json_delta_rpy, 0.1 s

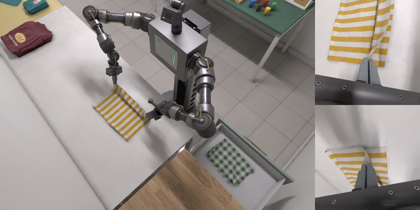R 452 -211 921, 37 31 -88, -92 -2 -39, 2. L 444 167 921, 36 -48 -80, -92 -2 -40, 2. Base. Camera 757 710 2197, -29 -39 -88, -77 64 -3

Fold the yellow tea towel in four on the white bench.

{"right": {"position": {"x": 4.1, "y": 0.5, "z": 8.7}, "rotation": {"roll": 0.5, "pitch": 0.2, "yaw": 0.2}}, "left": {"position": {"x": 3.6, "y": 0.6, "z": 8.6}, "rotation": {"roll": -0.7, "pitch": 0.0, "yaw": -0.3}, "grip": 0.00}}
